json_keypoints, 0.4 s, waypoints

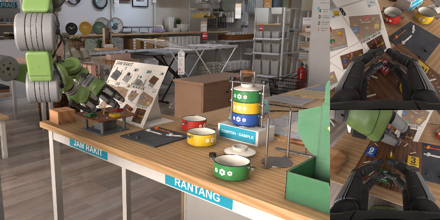R 467 -15 112, 79 7 -61, 9 -100 0, 4, tips 18 -10 147, 18 10 147, -18 10 146, -18 -9 146. L 601 -51 112, 44 -66 -61, -83 -56 0, 3, tips 19 9 147, 18 -10 146, -18 -10 146, -18 10 147. Base. Camera -736 -1157 462, 82 53 -22, 54 -84 0
{"right": {"points": [372.7, -23.2, 185.0, 466.2, -2.7, 111.7, 468.4, -26.7, 111.8], "thumb": [18.4, -10.0, 146.6], "index": [18.4, 10.1, 146.6], "middle": [-18.4, 9.7, 146.1], "ring": [-18.4, -8.9, 146.0]}, "left": {"points": [548.1, 27.4, 185.5, 591.4, -57.9, 112.2, 610.8, -44.9, 112.3], "thumb": [18.5, 9.5, 146.8], "index": [18.4, -9.9, 146.5], "middle": [-18.4, -10.3, 146.4], "ring": [-18.4, 10.4, 146.7]}, "base": [0.0, 0.0, 0.000]}

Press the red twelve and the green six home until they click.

{"right": {"points": [364.9, -27.7, 161.5, 458.0, -7.3, 87.5, 460.2, -31.2, 87.5], "thumb": [18.4, -10.2, 146.6], "index": [18.4, 11.6, 146.6], "middle": [-18.4, 9.5, 146.2], "ring": [-18.4, -10.9, 146.9]}, "left": {"points": [541.7, 32.4, 161.1, 583.5, -53.3, 87.3, 603.4, -40.3, 87.3], "thumb": [18.5, 10.2, 146.8], "index": [18.4, -10.2, 146.6], "ring": [-18.4, 10.3, 147.1]}, "base": [0.3, -0.2, 0.000]}
